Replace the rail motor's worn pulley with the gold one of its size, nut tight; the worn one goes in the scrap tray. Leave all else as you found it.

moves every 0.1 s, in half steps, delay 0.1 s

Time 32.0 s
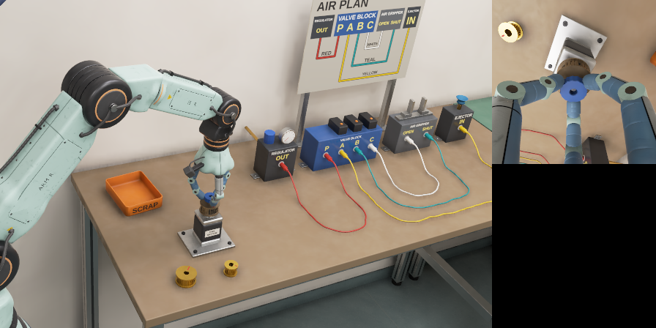C534 R507757591500600500454500589026t500478646i518510646m482510646e449661535

R502498501498396499500i485490491m516492492
R500498500499394497500
R500498500501394498500t500511495i483490491m516491492
R500498500500398500500
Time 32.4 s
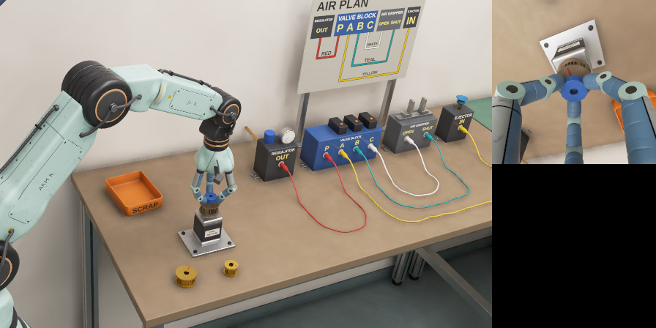C534 R507757591500600500402500519026t500478646i518510646m482510646e449661535

R502498501500400500500t500512495m516490491
R501498503501418498500
R499498502501444498500t500509497i487492494m513493494
R499498502500472500500t500503499i496497498m504497498
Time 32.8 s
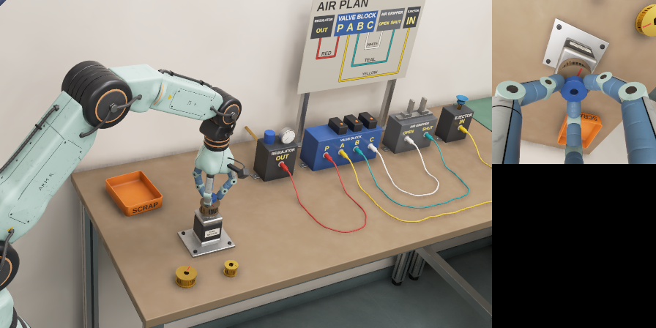C534 R507757591500600500409500459026t500479646i518510646m482510646e449661535

Rt500499500i501500500m499501500
Rt500497500i503501500m497502500
R500500500t500495500i504502500m496502500
Rt500493500i506503499m494503500
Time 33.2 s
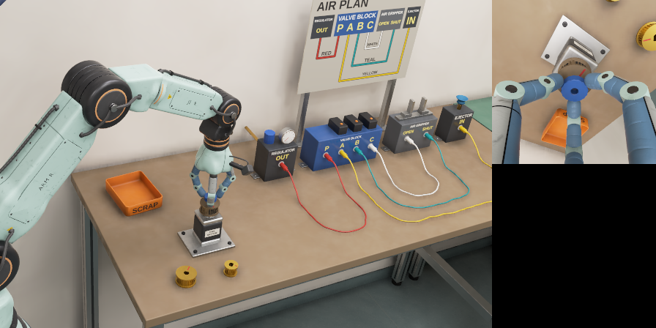C534 R507756591500600500415500448032t500476646i521512647m480512646e449661535

Rt500495500i505503500
Rm497502500
hold
hold
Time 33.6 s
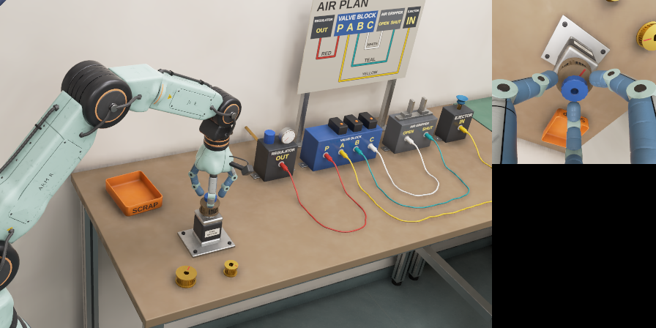C534 R507756591500600500414500448043t500470646i526515646m475514646e449661535

R500500500500518500500
R500500500500542500500
R500500500500570500500
R500500500500590500500
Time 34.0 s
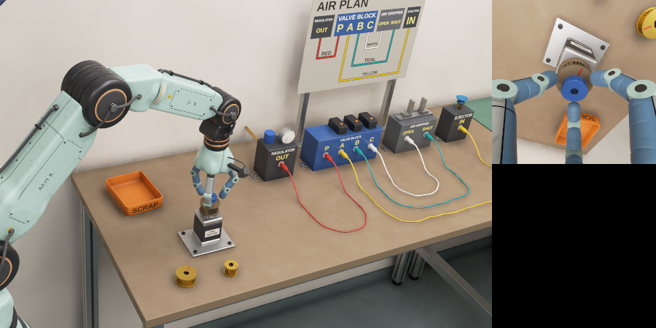C534 R507756591500600500405500469043t500470646i526515647m475515646e449661535

R500500500500598500500
R500500500502604501500
R500500500501602503500
R500498500499604502500
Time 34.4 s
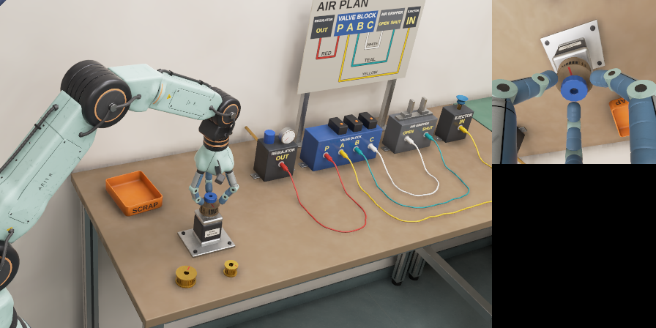C534 R507756591500600500410500543044t500470646i526515647m475515646e449661534

R500500500500602500500
R500500500500602500500
R500500500501602503500
R500500500501602503500
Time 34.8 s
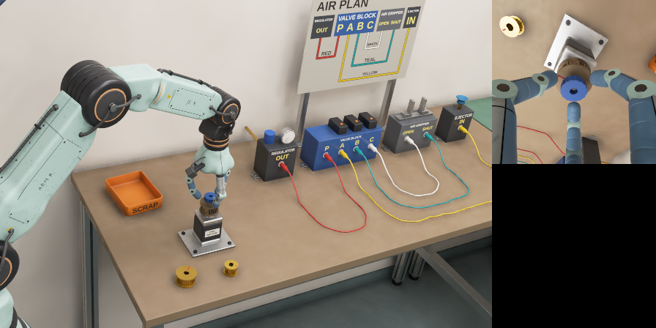C534 R507756591500600500466500594044t500470646i526515647m475515646e449661535

R500500500500602500500
R500500500500602500500
R500500500502604501500
R500500500502604501500
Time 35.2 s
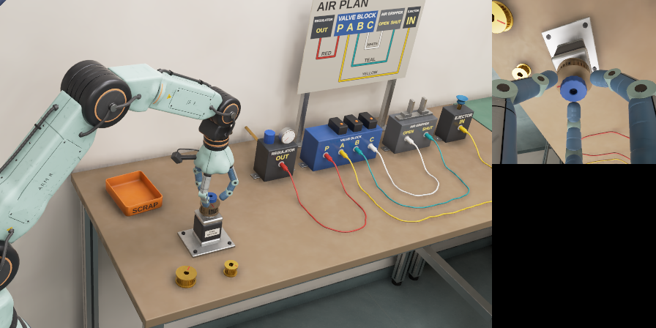C534 R507756591500600500542500591044t500470646i526515647m475515646e449661535

R500500500499602502500
R500500500499604502500
R502500501500604500500
R500500500502600501500
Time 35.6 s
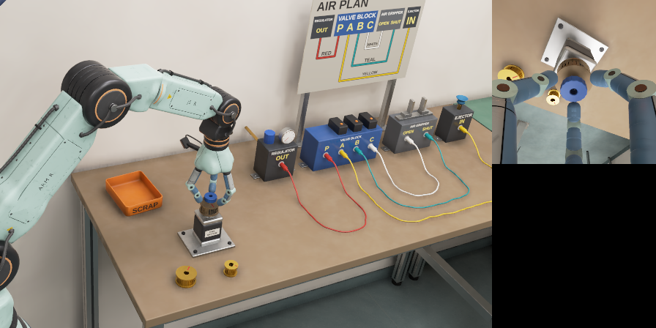C534 R507756591500600500594500534044t500470646i526515647m475515646e449661535

R500500500502600501500
R500500500500602500500
R500500500500604500500
R500500500502604501500
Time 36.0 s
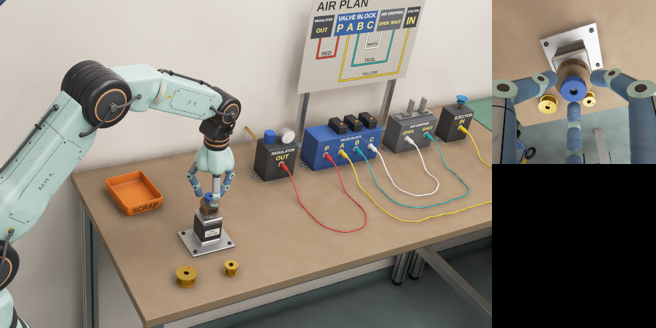C534 R507756591500600500591500459044t500470646i526515647m475515646e449661535

R500500500502602501500
R500500500499598502500t500504500i496498500m504498500
R500500500499582502500
R500500500500560500500t500504500i496497500
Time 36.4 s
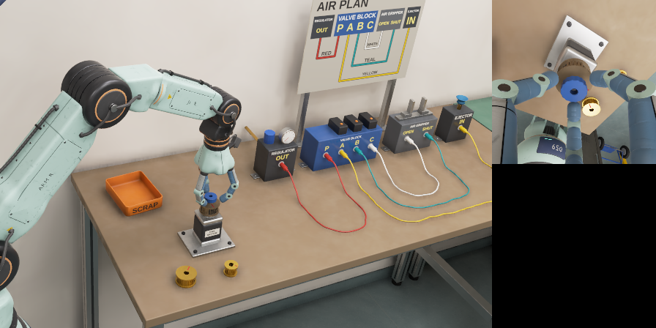C534 R507756591500600500539500408040t500472646i524514647m476514646e449661535

R500500500500538500500t500504500i496497500m504498500
R500500500500522500500t500504500i496498500m504498500
R500500500500510500500t500501500i499500500m501499500
R500500500500500500500t500506498i491495496m508495496
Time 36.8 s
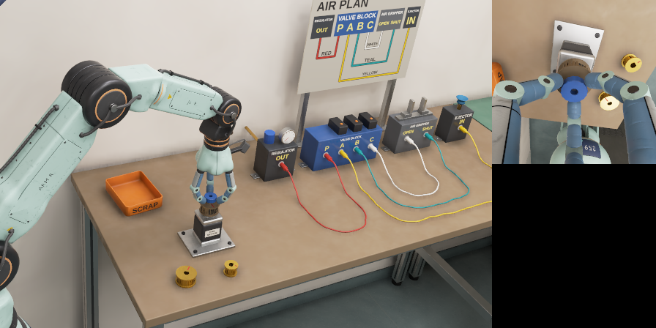C534 R507756591500600500513500401030t500477646i520511647m480512646e449661535

R500500500500482500500t500512495i484491491m516491492
R500500500500460500500t500511496i485492493m514491493
R499500502500430500500t500511495i485491492m516491492
R499500502501406498500t500511495
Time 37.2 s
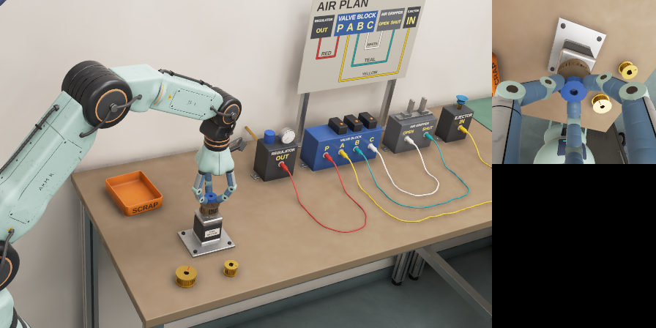C534 R507757591500600500543500410026t500479646i517510645m481511646e449661535

R500498500501398498500t500512494i484490491m517490491
R500498500500396500500t500513494i482489490m519489490
R500500500498398499500t500515493i480487488m521488488
R500498500499396497500t500516492m522488487
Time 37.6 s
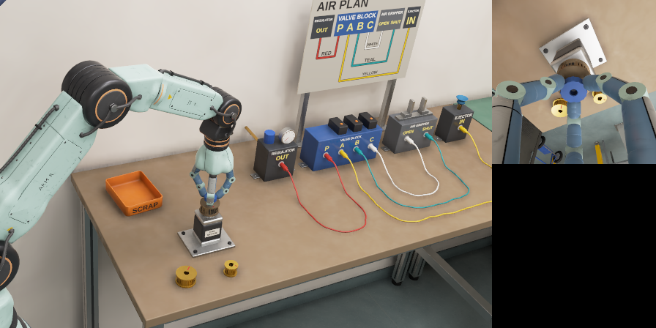C534 R507757591500600500590500457025t500479645i517510645m481510645e449661535

R498498499500396500500
R500498500500394500500m521488488
R500498500500394500500
R500498500501396498500
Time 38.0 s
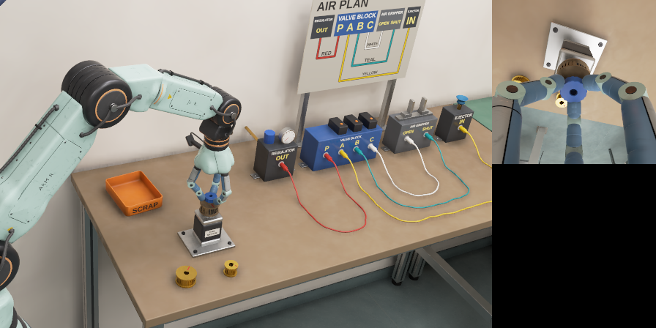C534 R507756591500600500594500534025t500479645i517510645m482511645e449661535

R500498500501394498500
R500498500498396499500
R500498500498398499500t500515493i481489489
R502498501500394500500
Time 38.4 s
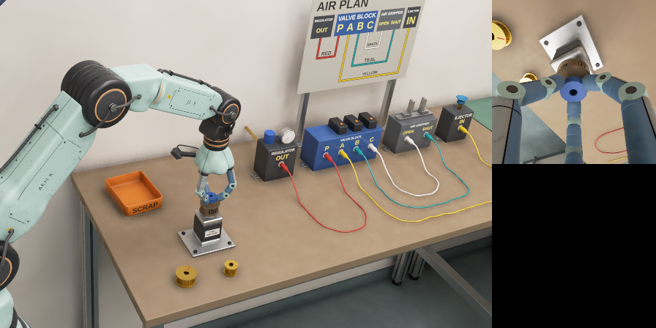C534 R507756591500600500531500595025t500479645i517510645m482510645e449661535

R502498501501396498500
R502498501501394498500
R502498501500396500500
R502498501500396500500
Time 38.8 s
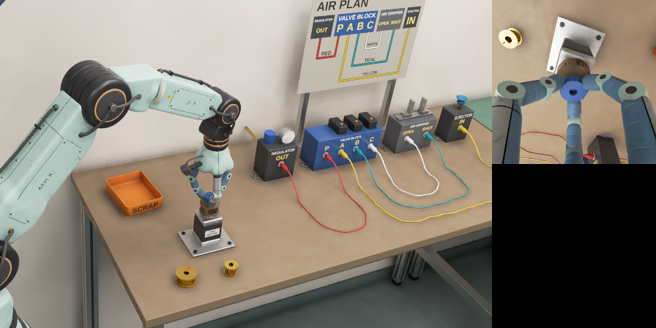C534 R507756591500600500464500593025t500479645i517510645m482511645e449661535

R502498501501394498500
R502498501501396498500m519488489
R502498501499394497500
R501498503499394497500
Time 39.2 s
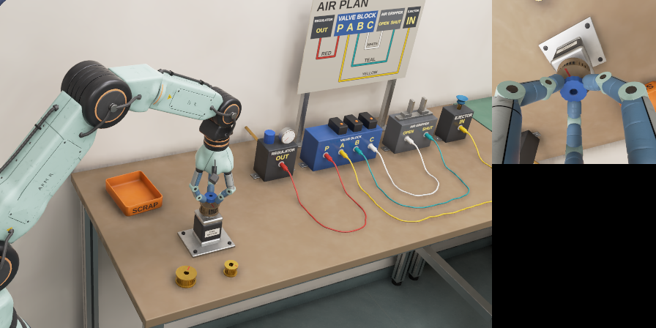C534 R507756591500600500408500539025t500479645i517510645m482511645e449661535

R501498503501396498500
R501498503500398500500
R501498503500420500500
R501500503500446500500t500511495i486491492m515491492
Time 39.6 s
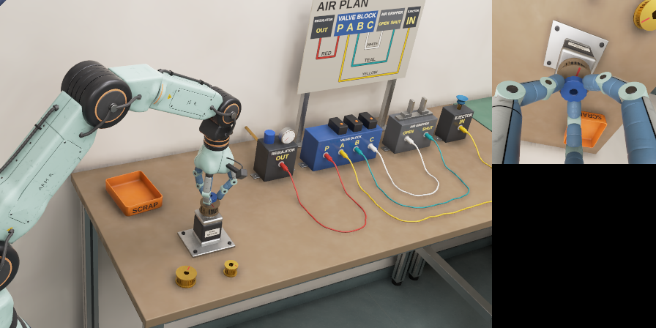C534 R507756591500600500407500464025t500479645i517510645m482511645e449661535

R499498502501472498500t500504499i495497498m505497498
Rt500499500i501500500m499500500
Rt500497500i502501500m497501500
Rt500495500i504502500m496502500
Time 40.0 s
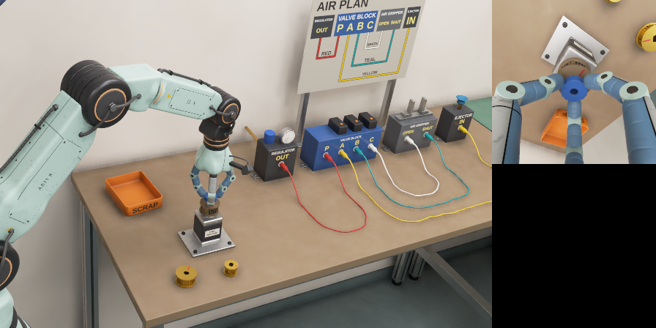C534 R507756591500600500415500448029t500478646i519511646m481512646e449661534

Rt500493500i506504500m494503500
Ri506504500
Rt500497501
Ri501501501m499501501
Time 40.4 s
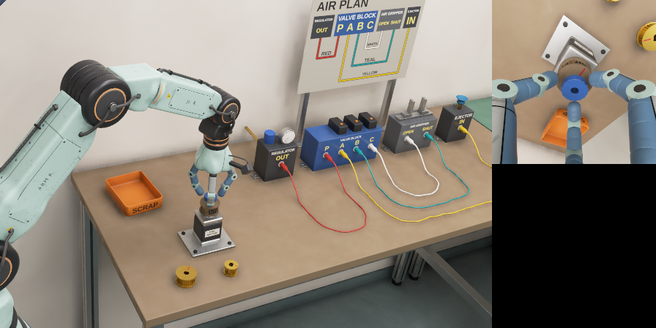C534 R507756591500600500415500448042t500471646i525515646m475514646e449661534

hold
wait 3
R500500500499520502500
R500500500499542502500
R500500500500568500500
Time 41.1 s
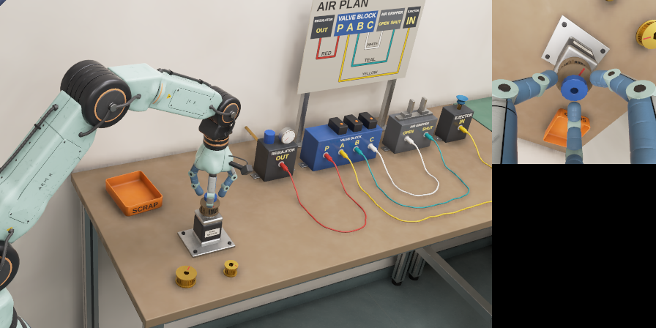C534 R507756591500600500411500454044t500470647i525515647m475515647e449661535

R500500500500590500500
R500500500502602501500
R500500500502604501500
R500500500500602500500
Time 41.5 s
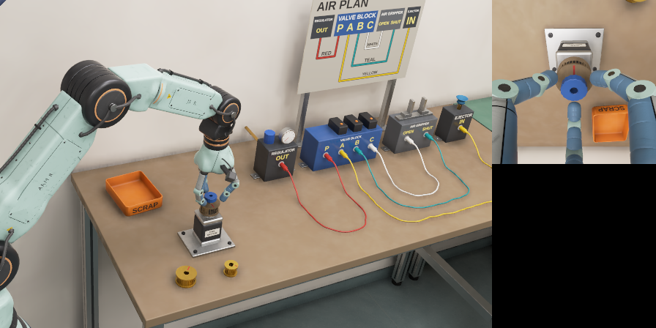C534 R507756591500600500401500515044t500470647i525515647m475515647e449661534

R500500500499602502500
R500500500501600503500
R502500501502602501500
R500500500500604500500
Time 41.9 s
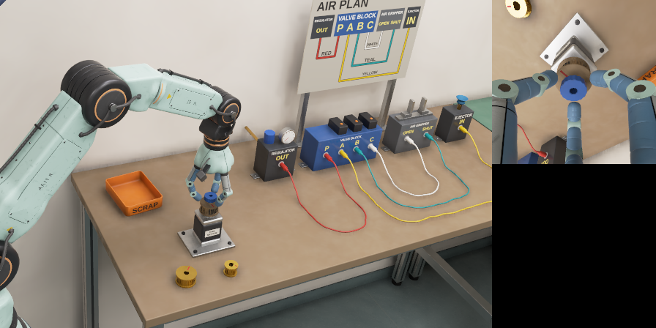C534 R507756591500600500447500585044t500470647i525515647m475515647e449661534

R500500500499604502500
R500500500499602502500
R500500500500602500500
R500500500502602501500
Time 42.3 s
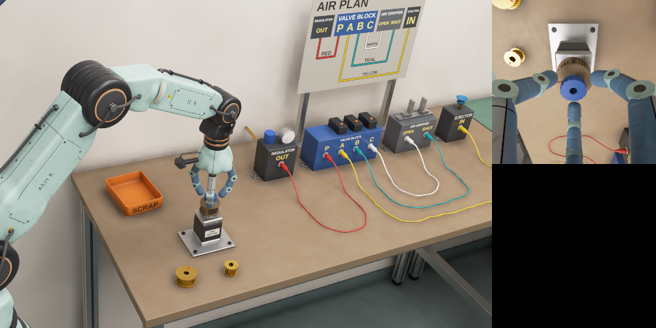C534 R507756591500600500513500599044t500470647i525515647m475515647e449661535

R500500500502602501500
R500500500500602500500
R500500500499604502500
R500500500501604503500
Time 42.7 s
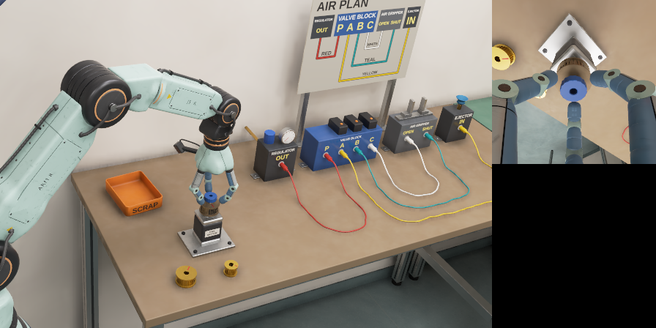C534 R507756591500600500579500561044t500470647i525515647m475515647e449661535

R500500500502602501500
R500500500500600500500
R500500500500602500500
R500500500500602500500
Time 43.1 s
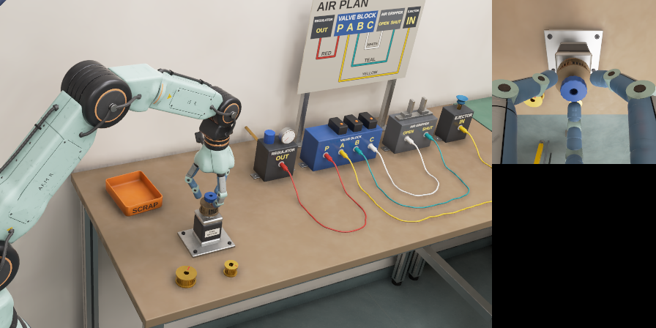C534 R507756591500600500599500487044t500470647i525515647m475515647e449661535

R500500500500602500500
R500500500502602501500
R500500500502600501500t500506500i495497500m505497500
R500500500500582500500
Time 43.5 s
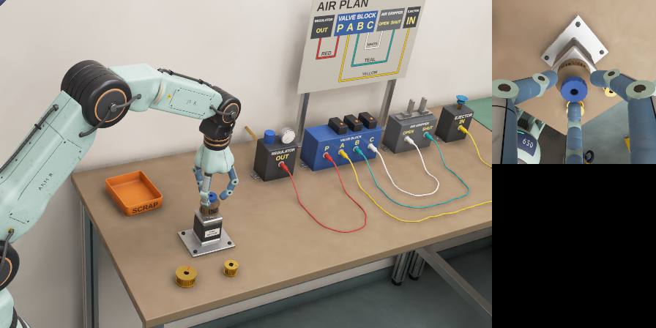C534 R507756591500600500561500421044t500470647i525515647m475515647e449661534

R500500500500562500500t500506500i495497500m505497500
R500500500500538500500t500504499i495497498m504497498
R500500500500522500500t500512495i484491492m515491492
Rt500505498i494496497m507496497
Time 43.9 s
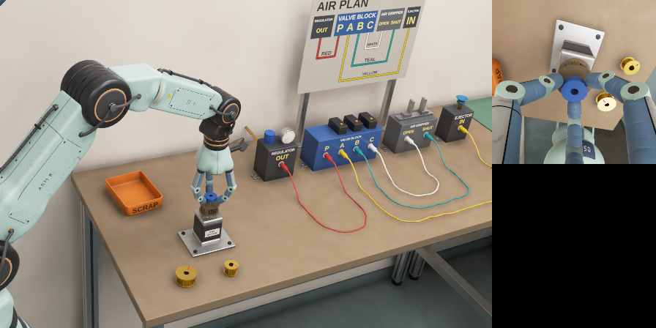C534 R507756591500600500517500401030t500477647i520512647m480512647e449661534

R500500500500500500500t500508497i489494495m511493495
R500498500500482500500t500511496i486492493m515490493
R500500500500460500500i485492493
R499500502500430500500i486492493m514491493
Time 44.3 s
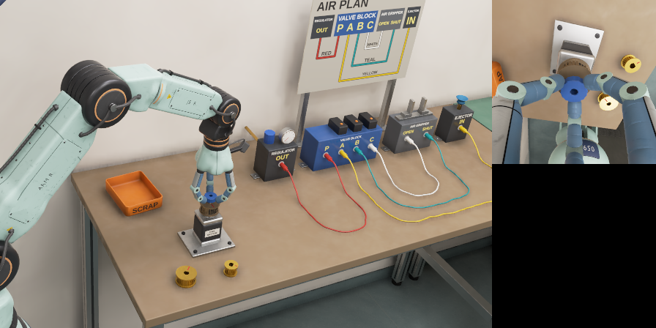C534 R507756591500600500519500402026t500479646i518511646m482511646e449661534

R499500502500406500500i488492494
R500500500500398500500t500510495
R500498500500396500500
R500500500499396497500t500511495i486491493m516491492
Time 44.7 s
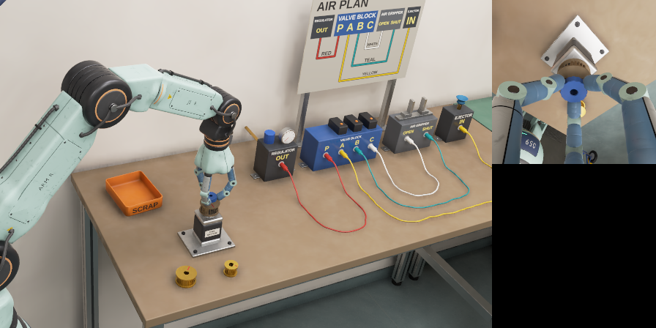C534 R507756591500600500574500433026t500479646i517511645m481511646e449661535

R500500500499396497500t500512495
R500498500500394500500t500513494i485490492m518490491
R500498500500396500500
R500500500500398500500m517490491
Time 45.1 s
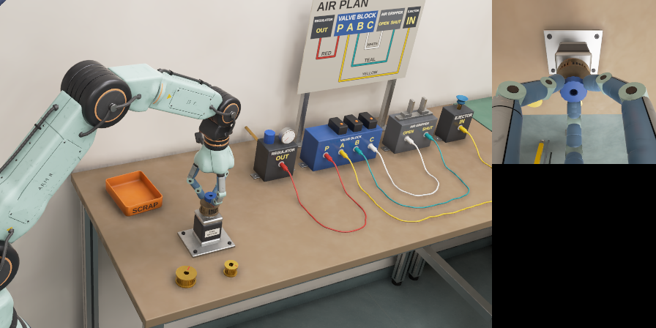C534 R507756591500600500600500506026t500479646i517510646m481511646e449661535

R500500500500396500500
R500498500501394498500
R500498500499396497500
R500500500498396499500t500512495i486491493m516491492
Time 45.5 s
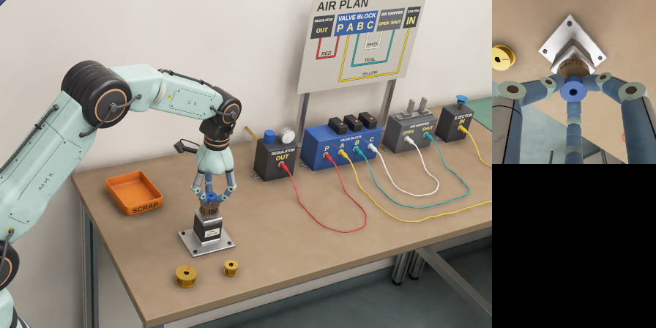C534 R507756591500600500558500581026t500479646i517510646m482511646e449661534

R502500501500394500500
R502498501500396500500
R500498500501396498500
R500500500501396498500
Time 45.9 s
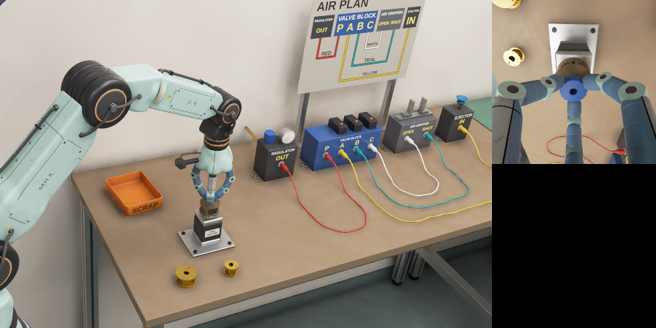C534 R507756591499600500492500600026t500479646i518510646m482511646e449661535

R502500501501394498500t500511495i486492493m514491493
R502498501498394499500
R502498501499394497500
R502498501501396498500i487492493m514492493
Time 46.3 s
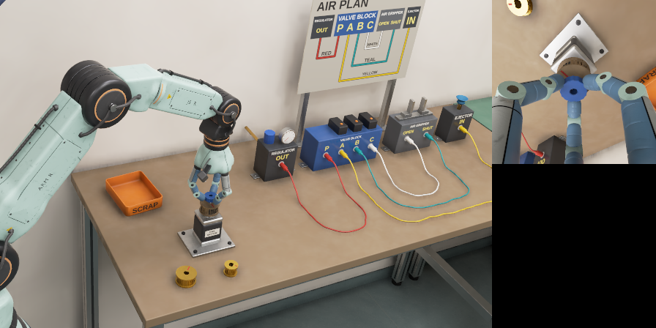C534 R507756591500600500423500564026t500479646i517510646m482511646e449661535

R502498501500394500500
R501496503500396500500
R499498502501400498500t500510496i487493494m513491493
R500498500501422498500
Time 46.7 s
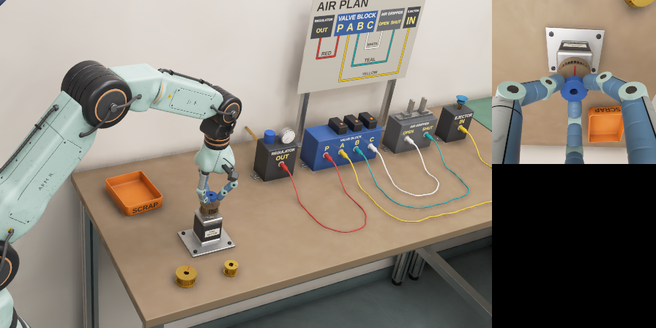C534 R507756591499600500401499489026t500479646i518510646m482512646e449661535

R500498500500446500500
R500498500500472500500
hold
hold
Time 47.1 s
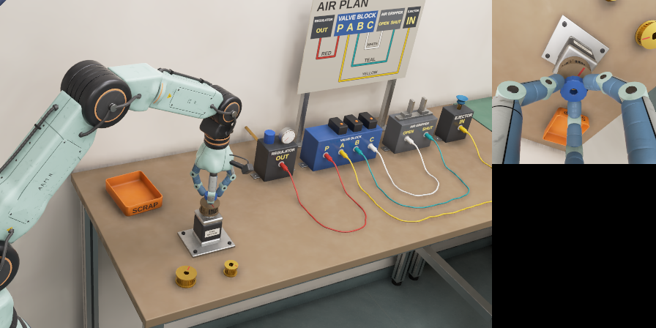C534 R507755591500600500415500448026t500479646i518510646m482511646e449661534

R499488502500500500500
R500476500
R500472500
R498474499500502500500
